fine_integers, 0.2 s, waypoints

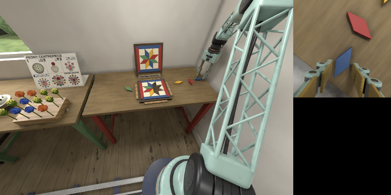R 819 -473 57, 0 0 -100, 85 52 0, 51. Base. Camera 58 200 652, 66 -9 -75, -13 -99 0
81855,-47266,5705,-15365,-27391,-53,5148,0,0,0

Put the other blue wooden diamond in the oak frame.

82057,-47296,4945,-15307,-27446,-35,5147,1,18,0
